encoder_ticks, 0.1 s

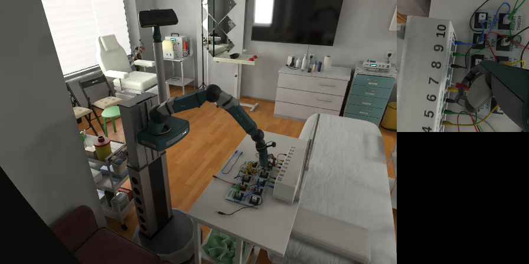R joints -27 60 80 20 144, 670 315 964, 50 65 -58, -14 -60 -79, 1, tips 18 35 106, 19 56 107, 7 45 63. Torso joints 796. Base. Camera 1026 -962 1915, -51 71 -49, 82 57 -3
1745,2728,2959,2270,3686,1,18,35,106,19,56,107,7,45,63,796,0,0,2048

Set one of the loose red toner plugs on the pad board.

1747,2792,2922,2238,3682,0,19,46,100,21,46,101,7,45,64,796,0,0,2048
